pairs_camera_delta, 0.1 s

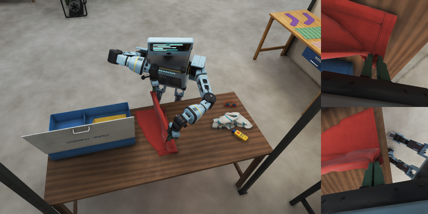R -52 -138 1743, -2 67 75, -25 -73 64, 2. L 61 230 1570, -35 67 66, 24 74 -62, 12. Base. Camera 1488, 3 -66 -75

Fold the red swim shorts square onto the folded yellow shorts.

R: position x=+17 y=-4 z=+4 rotation rx=+0.2 ry=+0.0 rz=+0.1 grip=-1 | L: position x=+18 y=-2 z=+2 rotation rx=-0.2 ry=+0.0 rz=+0.0 grip=-5 | base forward=+8 left=-13 turn_left=+0.0
